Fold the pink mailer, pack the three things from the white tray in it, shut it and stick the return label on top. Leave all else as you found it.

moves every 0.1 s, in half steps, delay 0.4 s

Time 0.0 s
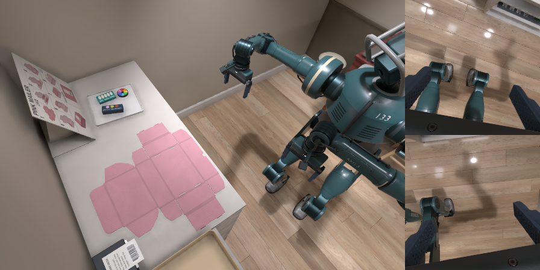C554 R544696456500600499433501575110e578674514 L592698358500600500434500575110e652653313

hold
R500496500 L500496500
R500488500e500488500 L500488500e500488500
R500476500e500474500 L500476500e500474500
R500464500e500464500 L500464500e500464500
R500454500e497460499 L500454500e500458500
R500448500e497454499 L500448500e501454502
R500456500e499460498 L500456500e501460502
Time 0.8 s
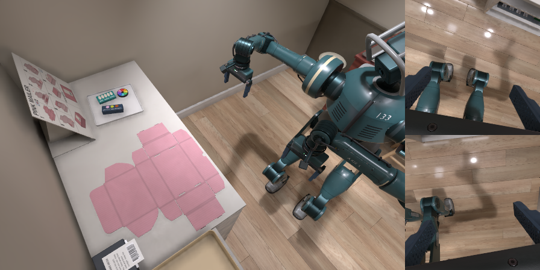C554 R544694456500600499433501575110e578673514 L592696358500600500434500575110e652652313

R500466500e499466498 L500464500e500466500
R500464500e500464500 L500464500e500464500
R500466500e501464502 L500466500e500464500
R500468500e500466500 L500468500e500466500
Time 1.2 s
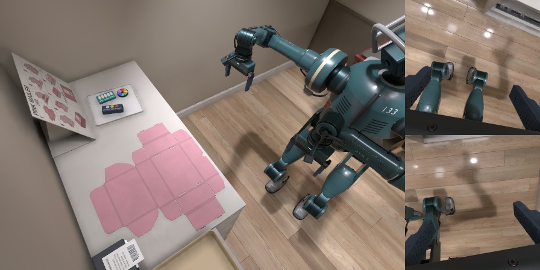C554 R544684456500600499433501575110e578664514 L592686357500600500434500575110e652643313

R500466500e500466500 L500468500e500466500
R500464500e500466500 L500466500e500466500
R500468500e500466500 L500468500e500468500
R500468500e500468500 L500468500e500468500
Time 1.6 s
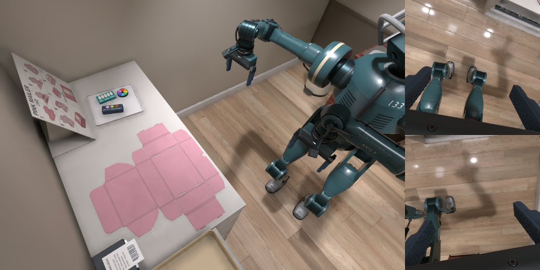C554 R544676456500600499433501575110e578656514 L592678357500600500434500575110e653635313

R500472500e500470500 L500470500e499470498
R500462500e500462500 L500462500e500462500
R500462500e500460500 L500462500e500462500
R502464499e500464500 L500462500e500464500
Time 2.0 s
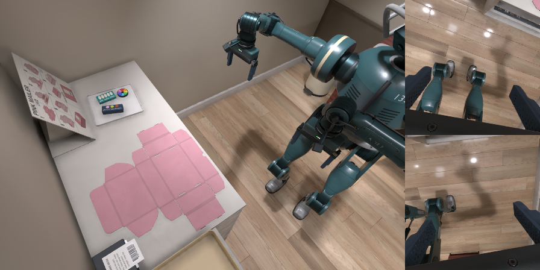C554 R544669456500600499433501575110e578649514 L592671357500600500434500575110e653628313

R500462500e500464500 L500464500e500464500
R500464500e500464500 L500464500e500462500
R500468500e501464502 L500468500e500464500
R500476500e503468503 L500476500e499470498
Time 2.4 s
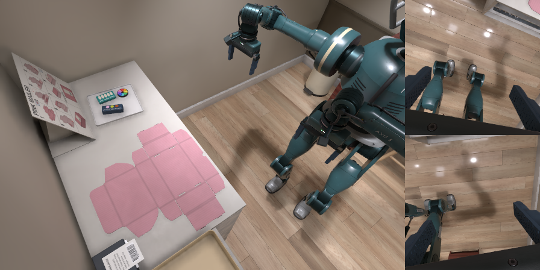C554 R544661456500600499433501574110e578641514 L592663357500600500434500575110e652620313

Re503482503 Le499484498
L500498500
hold
hold
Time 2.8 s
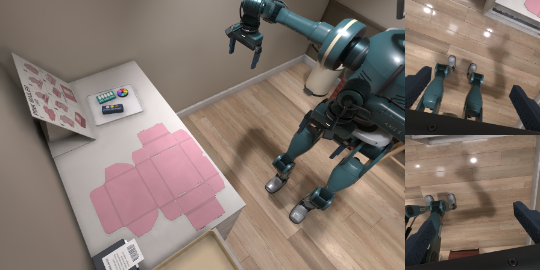C554 R544654456500600499433501575110e578633514 L592656358500600500434500575110e652612313

hold
R497526471478498515460 L503504492505504502460
R495554444460498529460 L506510483509508507460
R503562447464496527460 L508518471515514511460
R510558460473496519460 L508522465519518514460
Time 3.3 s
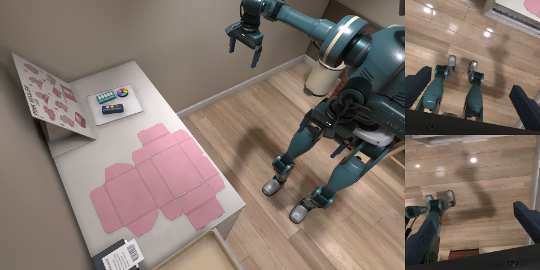C554 R544653456500600499433501574110e579631514 L592655358500600500434500575110e652610313

R506560465478496511460 L507530458518518519460
R496560467480496504460 L506534457518518523460
R493552466482496503460e518532502 L505536457515520526460
R493544466483496505460 L504536455513518527460
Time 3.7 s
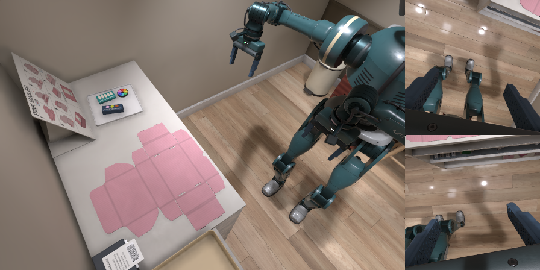C554 R544662448486597479432506573089e586639519 L593657354496600507439492579087e657614308

R494538468483496505460 L504536455507516529460
R493538473483498505460 L506538455504514531460
R493536473483500505465 L505540457500512532467
R494536470483500507500 L506540455497510531500
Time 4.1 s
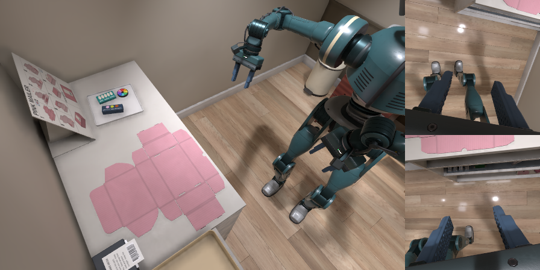C554 R544675440482592465429513570053e592646520 L595664345482596521454473584051e670624299

R494534470484500509500 L507542452493508531500
R496532469484500509500 L507542452488508530500
R497530471486500508500 L509540453484506530500
R499530470488500507500 L511540451482504531500
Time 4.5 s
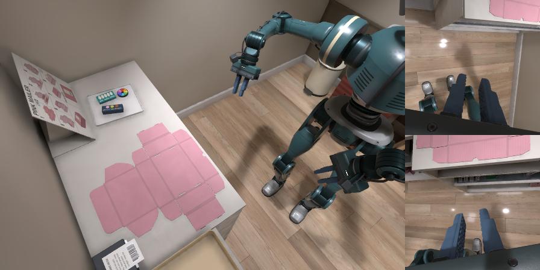C554 R542683434479586453428519567017e595650521 L595673336464589528471461587015e685634294

R501530470488500509500 L512542450480504530500e564514503
R503528471488500509500 L511542452478502526500
R506526472490498508500 L508538460475502525500
R507526474492498507500 L503538471475504525500
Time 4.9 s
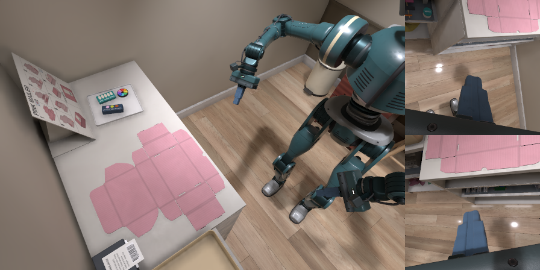C554 R541690427474578444427522564000e596654520 L597681326446580524485462592000e699641293

R509524473494500507500e495510493 L495536483477504524500
R513524473496500506500 L490534491478504521500
R515522473498498505500 L490532496478504521500
R516522474498500505500 L492530497481504523500
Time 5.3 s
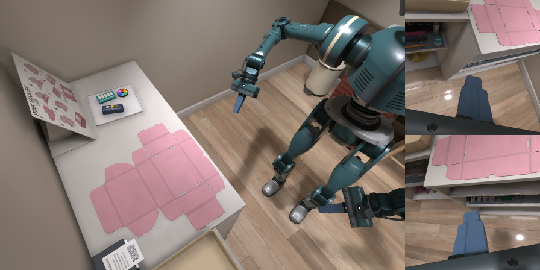C554 R542696420470572437425523562000e597657519 L599690316430570514494476597000e711644294

R518522474500500504500 L495528498486504525500
R519522473500500504500 L500528500491502525500
R520522475501500504500 L503524503493502526500
R524522473503502503500 L507522506495500526500
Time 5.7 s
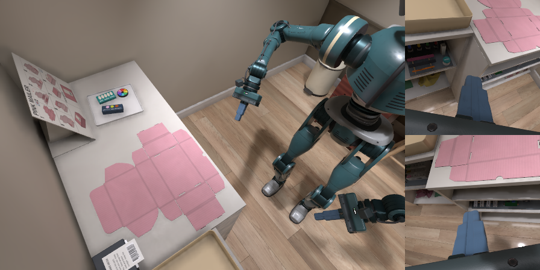C554 R544701414467568435424521561000e596660517 L597698314419559506501491600000e714651296

R526522473 L510520509498498522500
R525522471503502501500 L513520510498494518500
R523522471505504502500 L514520509496488512500
R525520471507504502500 L517520510495482509500
